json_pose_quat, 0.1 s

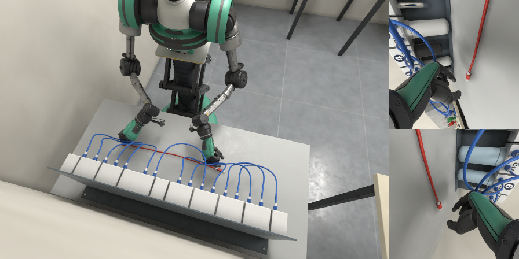R 539 -162 65, 6 -80 -59, 99 9 -3, 14, tips 15 26 124, 15 67 125, 7 43 75, -10 40 66, -22 40 59. L 544 341 65, 11 80 -59, -99 16 4, 15, tips 15 -26 124, 15 -68 126, 6 -43 74, -10 -40 66, -21 -39 60. Base. Camera 876 329 1022, -43 -14 -89, -26 96 -2
{"right": {"position": [0.539, -0.162, 0.065], "rotation": [0.323, 0.595, 0.666, -0.314], "gripper": 0.014, "thumb": [0.015, 0.026, 0.124], "index": [0.015, 0.067, 0.125], "middle": [0.007, 0.043, 0.075], "ring": [-0.010, 0.040, 0.066], "little": [-0.022, 0.040, 0.059]}, "left": {"position": [0.544, 0.341, 0.065], "rotation": [0.332, -0.570, 0.687, 0.305], "gripper": 0.015, "thumb": [0.015, -0.026, 0.124], "index": [0.015, -0.068, 0.126], "middle": [0.006, -0.043, 0.074], "ring": [-0.010, -0.040, 0.066], "little": [-0.021, -0.039, 0.060]}, "base": [0.000, 0.000, 0.000]}

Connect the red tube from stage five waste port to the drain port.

{"right": {"position": [0.557, -0.163, 0.064], "rotation": [0.325, 0.599, 0.661, -0.313], "gripper": 0.015, "thumb": [0.015, 0.026, 0.125], "index": [0.015, 0.068, 0.126], "middle": [0.006, 0.044, 0.074], "little": [-0.021, 0.040, 0.059]}, "left": {"position": [0.562, 0.341, 0.063], "rotation": [0.333, -0.572, 0.685, 0.304], "thumb": [0.015, -0.025, 0.124], "index": [0.015, -0.068, 0.125]}}
